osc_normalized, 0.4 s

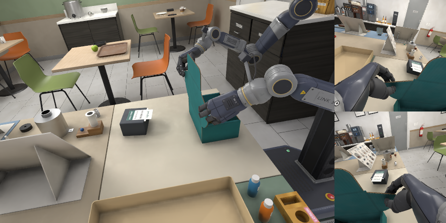R 643 -166 977, 25 66 -70, 94 -35 0, 6, tips 15 34 124, 24 53 125, 6 57 125, -10 40 66, -21 39 60. L 645 159 978, 24 -67 -71, -94 -34 0, 6, tips 15 -37 125, 24 -60 125, 6 -56 126, -10 -40 66, -21 -40 59. Base. Camera 815 682 1363, -6 -82 -57, -98 15 -11

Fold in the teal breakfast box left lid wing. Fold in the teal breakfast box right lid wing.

[0.000, 0.000, 0.000, 0.000, 0.000, 0.000, 1.00, 0.000, 0.020, -0.005, -0.005, -0.013, 0.000, 0.001, -0.014, -0.004, 0.000, 0.000, 0.000, 0.000, 0.000, 0.000, -0.001, -0.002, -0.001, 0.000, 0.000, 0.000, 0.96, 0.000, 0.009, -0.005, 0.000, 0.038, 0.001, 0.000, -0.013, -0.004, 0.000, 0.000, 0.000, 0.000, 0.000, 0.000, 0.000, 0.000, 0.000]
